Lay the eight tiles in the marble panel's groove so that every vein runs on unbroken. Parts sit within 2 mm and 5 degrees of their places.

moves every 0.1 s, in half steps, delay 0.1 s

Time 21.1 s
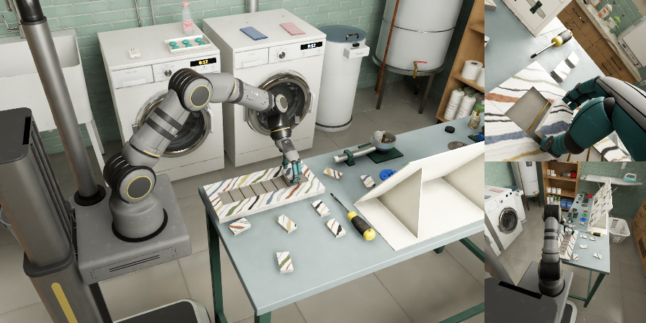C537 R536694487500600500538500407051t513506604i518570605m503571605e467612468

R502506500508500498500
R502514500514502497500
R500516500514502497500
R500516498t501512500
R500510498
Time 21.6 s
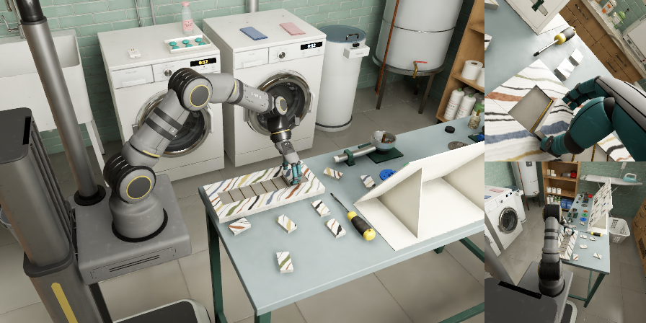C537 R536696488501600505537504407051t513506604i518570605m503571605e467612468

R500508498
R501504496
R499504496
R501504498495500503500
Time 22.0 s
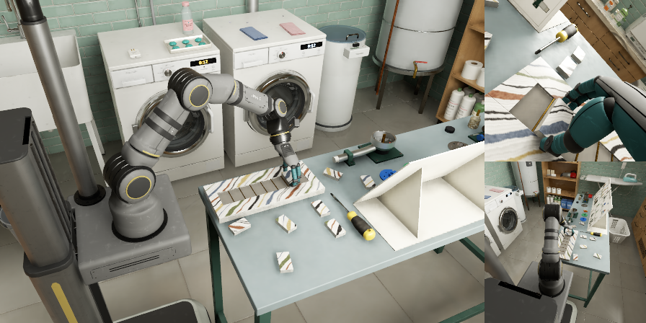C537 R536697488502600506537505407051t513506605i518570605m503570605e467611467

R502504500489500507500
R502504500489500507500
hold
hold
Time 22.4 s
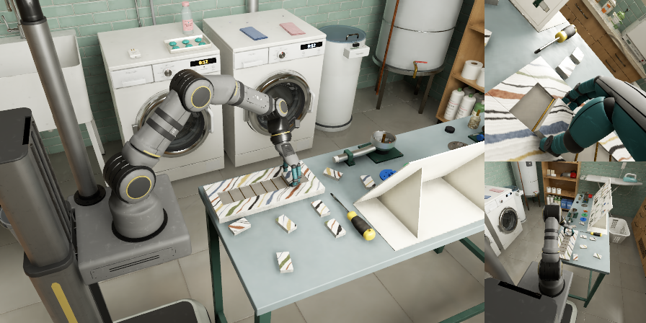C537 R536697487500600502537502407051t513506605i518570605m503570605e468613469

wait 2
Rt500506500i500497500m500498500
Rt500501500i500499500m500499500
Rt500499500i500501500m500501500
Rt500499500i500502500m500502500
Rt500498500i500503500m500503500
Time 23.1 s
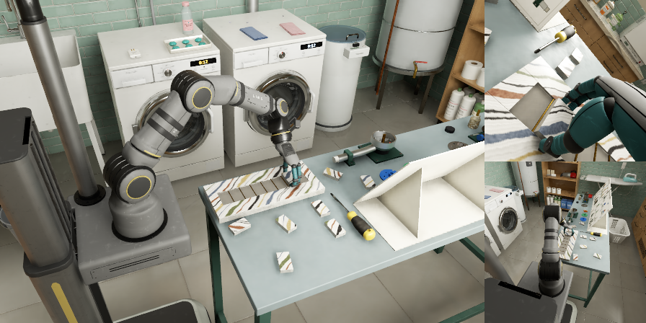C537 R536698487499600501537501407053t513504605i518570605m503570605e468614469

Rt500498500i500504500m500504500
Rt500495500i500508500m500507500
Rt500498500i500508500m500507500
Ri500508500m500507501
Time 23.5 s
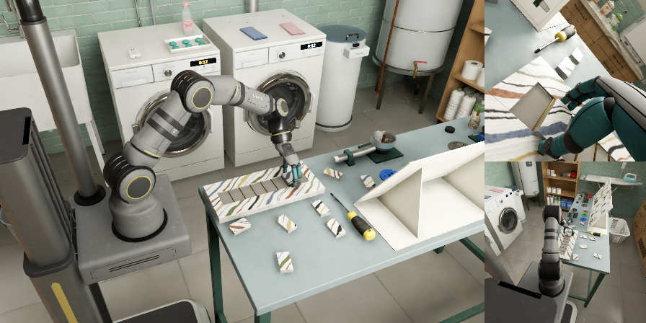C537 R536698487499600501537501407059t513502605i518573605m503574605e468614469

Rt499501500
R500500500i500499500
hold
R501500498i500497500
